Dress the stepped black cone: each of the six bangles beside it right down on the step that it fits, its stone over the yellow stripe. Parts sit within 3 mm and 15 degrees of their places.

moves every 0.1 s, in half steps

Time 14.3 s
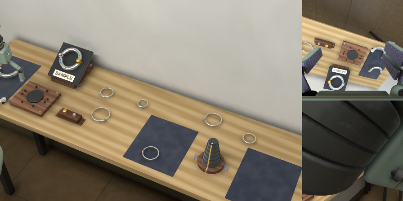C546 R362785562500600500402500518120e296755509

hold
B500499500
B501495499
B503490497
B504485496
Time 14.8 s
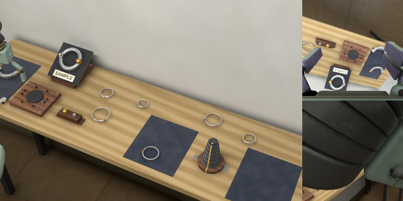C546 R365785562500600500402500518120e299755509

B505481495
B506477494
B507473493
B507469492
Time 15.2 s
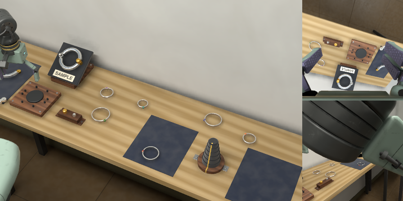C546 R378785563500600500402500520120e311755511

B508465491
B509463490
B510461490
B510459489
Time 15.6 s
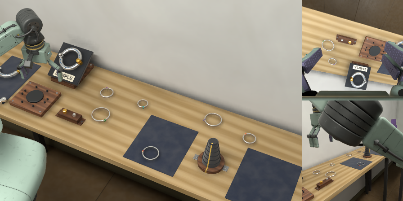C546 R399785562500600500403500523120e331755512

B510458489
B510458489
B511458489
B511457489
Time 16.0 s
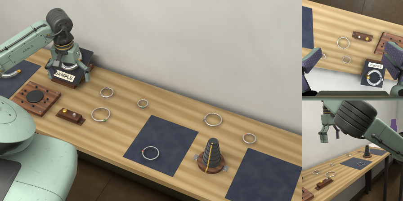C546 R421785562500600500403500526120e354755514

B510459489
B509460489
B509463490
B509466491
